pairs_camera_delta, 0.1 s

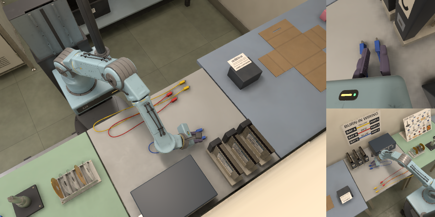R 163 139 1138, 82 -1 58, 31 85 -43, 24. Base. Camera 1981, -3 -45 -89

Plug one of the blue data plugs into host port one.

position x=+11 y=+3 z=+13 rotation rx=+0.0 ry=+0.0 rz=+0.1
